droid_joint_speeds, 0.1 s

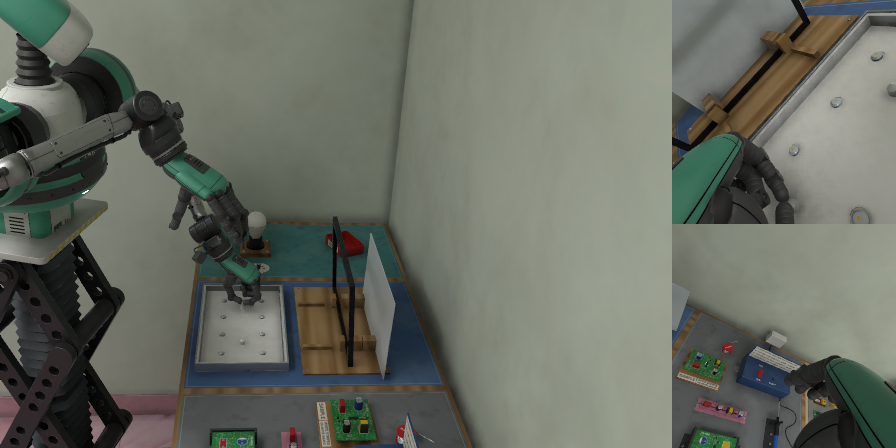R joints 108 72 -86 127 -103 82 -124, 423 -221 471, 0 0 -100, 100 0 0, 96, tips 15 -12 123, 21 106 124, 4 106 125, -13 107 122, -28 104 102. L joints 13 63 -63 108 0 -43 78, 353 255 19, 0 0 -100, -100 0 0, 0, tips 18 -38 106, 19 -54 108, 7 -43 74, -10 -40 66, -21 -39 60. Torso joints 421. Base. Camera 779 -1264 1015, -12 89 -43, 98 17 7

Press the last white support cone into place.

[0.00, -0.02, 0.00, -0.02, 0.00, 0.00, 0.00, 0.00, 0.000, 0.000, 0.000, 0.000, 0.000, 0.000, 0.000, 0.000, 0.000, 0.000, 0.000, 0.000, 0.000, 0.000, 0.000, -0.03, -0.08, 0.00, -0.15, -0.07, 0.08, 0.02, 1.00, 0.000, -0.013, 0.000, 0.000, 0.000, 0.000, 0.000, 0.000, 0.000, 0.000, 0.000, 0.000, 0.000, 0.000, 0.000, 0.000, 0.000, 0.000, 0.00]
